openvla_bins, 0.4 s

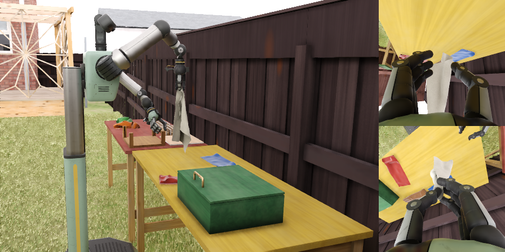R -60 -242 2244, -1 98 18, 8 -18 98, 0, tips 0 -9 146, 23 -1 145, 0 9 149, -23 0 145. L -191 23 2440, 48 80 -36, 73 -13 68, 36, tips 0 28 145, 23 -26 146, 0 -26 146, -23 -26 147. Base. Camera 634, 1 -98 -18

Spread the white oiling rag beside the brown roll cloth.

136 128 129 128 165 135 0 128 128 128 128 128 128 128 128 128 128 128 128 128 134 108 126 92 118 73 128 128 128 128 128 128 128 128 128 128 128 128 128 128 128
